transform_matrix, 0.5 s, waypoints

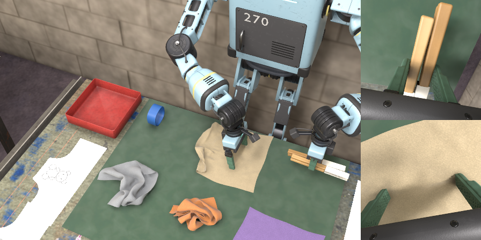R 476 49 869, 0 18 -98, 100 -2 0, 108. L 452 302 938, -1 0 -100, -100 0 1, 35. Base. Camera 1405 322 2158, -58 -31 -75, -44 90 -3
right matrix: 0.017 1.000 0.001 0.476 0.983 -0.017 0.181 0.049 0.181 -0.002 -0.984 0.869; gripper: 0.108
left matrix: -0.003 -1.000 -0.012 0.452 -1.000 0.003 0.004 0.302 -0.004 0.012 -1.000 0.938; gripper: 0.035
base: 0.000 0.000 0.000

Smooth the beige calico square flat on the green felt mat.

right matrix: 0.016 1.000 -0.007 0.476 0.983 -0.014 0.183 0.076 0.183 -0.010 -0.983 0.868
left matrix: -0.003 -1.000 -0.011 0.452 -1.000 0.003 0.004 0.303 -0.004 0.011 -1.000 0.938; gripper: 0.031
